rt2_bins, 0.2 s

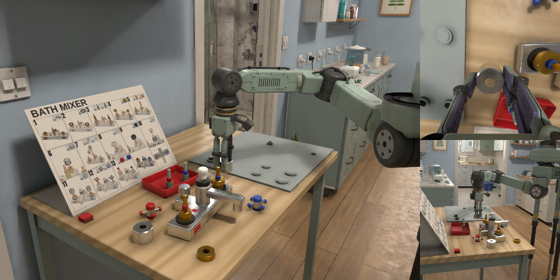R 690 -57 76, 0 0 -100, 11 99 0, 45. Base. Camera 366 866 495, 35 -87 -34, -93 -38 0

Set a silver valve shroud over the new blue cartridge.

0 126 141 154 128 127 155 179 128 128 128
